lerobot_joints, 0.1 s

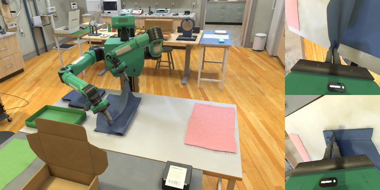R joints 84 22 -82 65 -79 66 -126, 768 -45 91, 14 51 -85, -23 -82 -53, 6. L joints 123 2 -104 121 116 -95 93, 349 27 170, 14 51 -85, -23 -82 -53, 4. Torso joints 529. Base. Camera 1886 219 854, -88 -4 -47, -3 100 -3
{"right_j1.pos": 84.5, "right_j2.pos": 22.4, "right_j3.pos": -82.4, "right_j4.pos": 65.2, "right_j5.pos": -79.4, "right_j6.pos": 65.9, "right_j7.pos": -125.6, "right_grip.pos": 6, "left_j1.pos": 123.3, "left_j2.pos": 2.1, "left_j3.pos": -104.2, "left_j4.pos": 121.3, "left_j5.pos": 116.3, "left_j6.pos": -95.3, "left_j7.pos": 93.5, "left_grip.pos": 4, "t1.pos": 529.3, "forward.pos": 0.0, "left.pos": 0.0, "turn_left.pos": 0.0}

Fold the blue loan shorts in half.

{"right_j1.pos": 82.0, "right_j2.pos": 24.9, "right_j3.pos": -81.0, "right_j4.pos": 67.1, "right_j5.pos": -78.5, "right_j6.pos": 63.3, "right_j7.pos": -127.5, "right_grip.pos": 7, "left_j1.pos": 121.5, "left_j2.pos": -3.8, "left_j3.pos": -106.0, "left_j4.pos": 118.5, "left_j5.pos": 115.8, "left_j6.pos": -95.3, "left_j7.pos": 95.8, "left_grip.pos": 0, "t1.pos": 529.3, "forward.pos": 0.0, "left.pos": 0.0, "turn_left.pos": 0.0}
